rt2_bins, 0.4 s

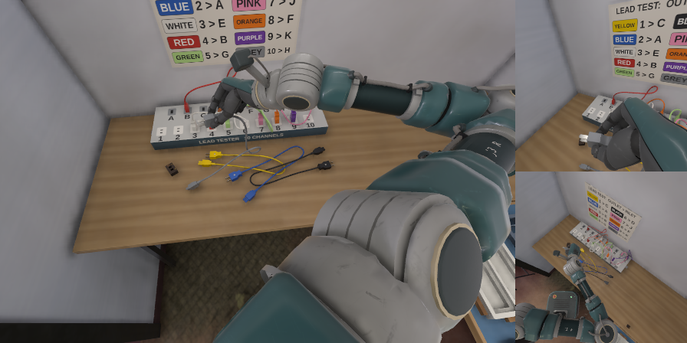R 446 -256 307, 30 61 -73, 90 -44 1, 2, tips 12 34 125, 16 57 126, 7 45 63, -10 43 56, -22 42 50. Base. Head -45 57. Camera 100 -55 693, 38 -38 -84, -71 -71 0

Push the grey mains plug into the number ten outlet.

0 111 123 197 90 144 196 254 128 128 128 128 128 128 128 128 128 128 128 128 128 128 128 128 128 128 128 128
